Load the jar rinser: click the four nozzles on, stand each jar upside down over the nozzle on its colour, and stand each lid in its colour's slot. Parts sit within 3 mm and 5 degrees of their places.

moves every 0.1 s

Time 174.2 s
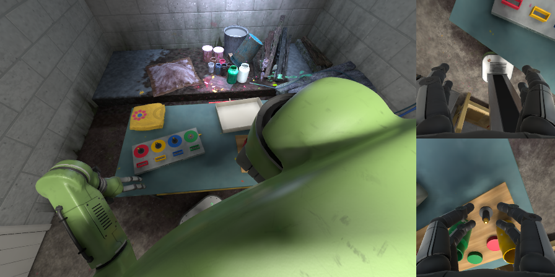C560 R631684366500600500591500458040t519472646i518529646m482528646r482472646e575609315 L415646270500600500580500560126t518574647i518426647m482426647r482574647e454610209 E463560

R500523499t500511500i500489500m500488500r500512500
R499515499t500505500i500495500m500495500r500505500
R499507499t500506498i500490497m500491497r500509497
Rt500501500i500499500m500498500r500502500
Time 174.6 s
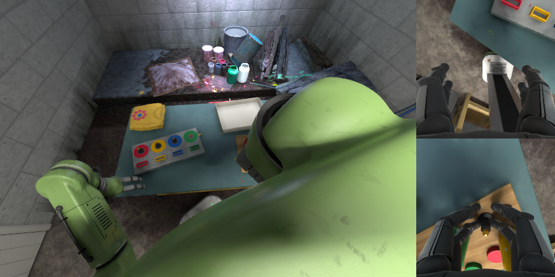C560 R631693366500600500591500458015t519485646i518516646m482516646r482484646e576611315 L415646270500600500580500560126t518574647i518426647m482426647r482574647e454610209 E463560

Rt500503501i500497501m500501501r500499501
Ri500498502
Rt500503499i500494498m500493498r500507498
Rt500511494i500483491m500480491r500520491
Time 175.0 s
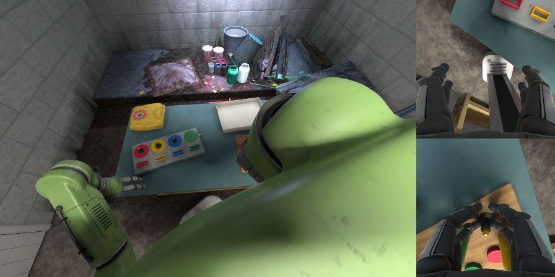C560 R631693366500600500591500458008t519488646i518512646m482516646r482484646e576611315 L415646270500600500580500560126t518574647i518426647m482426647r482574647e454610209 E463560

R498497501t500515491i500478487m500474487r500526487
R492488508t500509495i500487493m500478490r500522490
R485479518501500499500t500503499i500495498m500484494r500516494
R473476528t500495501i500505502m500495498r500505498
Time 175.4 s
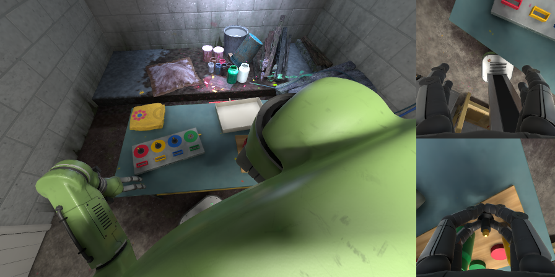C560 R628689369500600501591500458000t519493643i518504642m482514646r482486646e573610316 L415646270500600500580500560126t518574647i518426647m482426647r482574647e454610209 E463560

R463478533t500493502i500508503m500497499r500502499
R454479529501499500500t500495502i500506503m500496499r500504499
R449481520t500505498i500494497m500486494r500514494
R445484509500500500500t500515493i500480490m500475488r500526488
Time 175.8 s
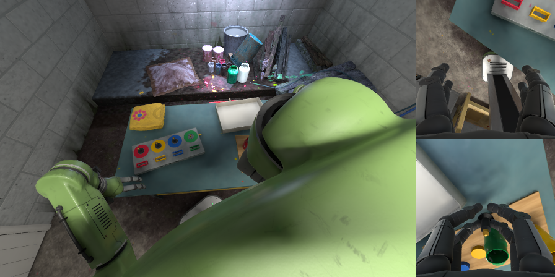C560 R610681381501600502591500459004t519489645i518509644m482514646r482485646e564611318 L415646270500600500580500560126t518574647i518426647m482426647r482574647e454610209 E463560

R443487502t500518491i500475486m500469483r500531483
R441491498t500512493i500483490m500471484r500529484
R441495497t500505497i500493496m500480491r500519491
R441498496499500501500t500498500i500503501m500490496r500510496
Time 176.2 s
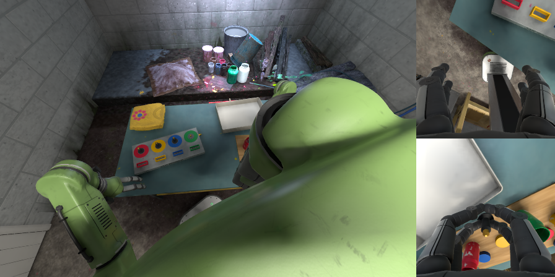C560 R587677382502600502591499458000t519493643i518504641m482514645r482487645e550616313 L415646270500600500580500560126t518574647i518426647m482426647r482574647e454610209 E463560

R441499495t500493503i500510504m500498500r500502500
R441499494
R441498494t500501500i500499500m500489496r500510496
R441498493t500512494i500483491m500477489r500523489
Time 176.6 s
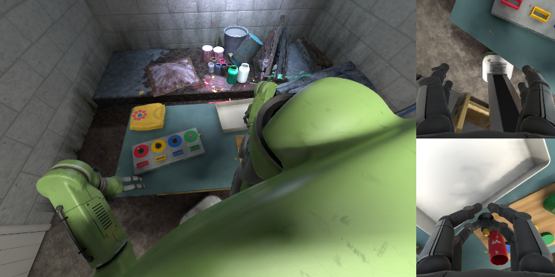C560 R562677380502600501591499458008t519487645i518511645m482515646r482485646e540620306 L415646270500600500580500560126t518574647i518426647m482426647r482574647e454610209 E463560

R442499492t500518490i500475485m500469483r500531483
R442500491499500502500t500513494i500482490m500471485r500529485
R442499492t500504498i500493497m500481491r500519491
R441500492t500497501i500503502m500490496r500509496
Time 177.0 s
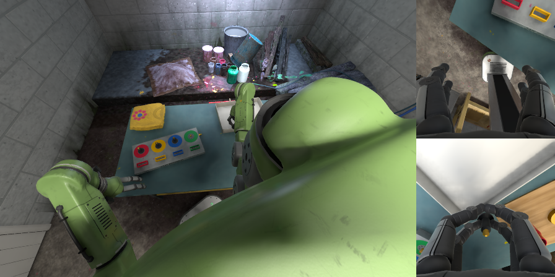C560 R538676378501600500591499458000t519493643i518504641m482514646r482487645e532622301 L415646270500600500580500560126t518574647i518426647m482426647r482574647e454610209 E463560

R441501491t500492503i500510504m500498499r500502499
R442502490
R442502490t500501499i500499499m500490496r500510496
R442502491t500513494i500483491m500477489r500523489
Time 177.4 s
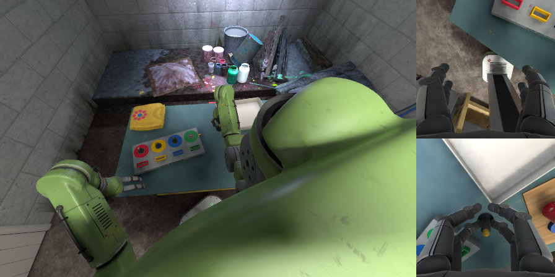C560 R514677374501600500591499458008t519487645i518511644m482515646r482485646e526623298 L415646270500600500580500560126t518574647i518426647m482426647r482574647e454610209 E463560

R442502491t500520490i500473484m500467482r500533482
R443503491t500515493i500480489m500469483r500531483
R443503490t500506497i500491496m500478489r500522490e483498505
R444503490t500499500i500500501m500487495r500512495
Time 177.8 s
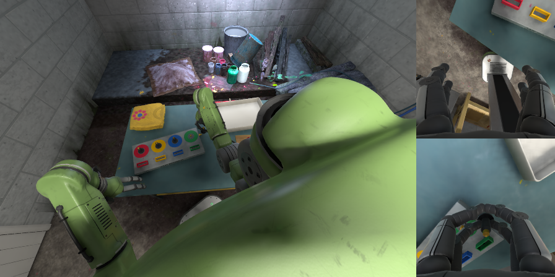C560 R493679371501600500591499458000t519493642i518504641m482513645r482487645e519624300 L415646270500600500580500560126t518574647i518426647m482426647r482574647e455610209 E463560

R449503490t500492503i500510504m500497499r500502500
R461504493i500510504m500498500
R475504495t500496502i500506503m500496499r500504499
R489503497t500509496i500489494m500483492r500518492
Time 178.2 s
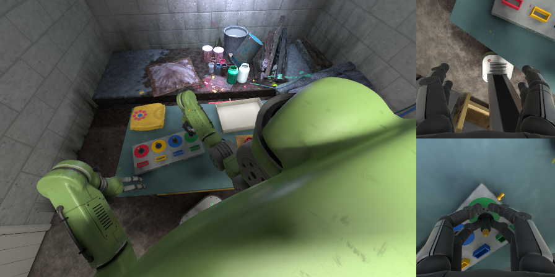C560 R474681368501600500591499458011t519486645i518513645m482515646r482485646e513624302 L415647270500600500580500560126t518574647i518426647m482426647r482574647e455611209 E463560

Rt500518491i500475486m500471484r500529484
R501499499t500518490i500474484m500468481r500532481
Rt500510495i500486492m500474486r500527486
Rt500503499i500496499m500483493r500517493
